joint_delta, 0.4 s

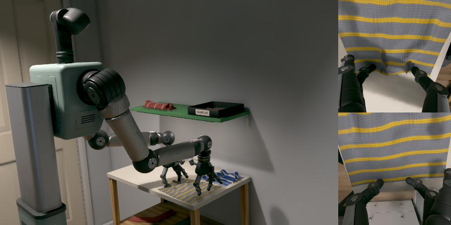R joints 22 -3 0 71 -2 -93 2, 593 -193 26, 0 5 -100, 100 3 0, 50, tips 0 -34 145, 23 102 129, 0 33 146, -23 102 129. L joints 28 -9 -14 59 -30 -86 49, 583 21 18, 1 -5 -100, -100 -4 -1, 81, tips 0 48 145, 23 -91 139, 0 -51 147, -23 -89 140. Torso joints 847. Base. Camera -576 -1282 701, 66 73 -18, 74 -67 -6

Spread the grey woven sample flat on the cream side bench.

R499500500501500499500501t500500500i500500500m500500500r500500500 L517497519473475492464432t500468495i500507503m500539494r500499498 B500500500
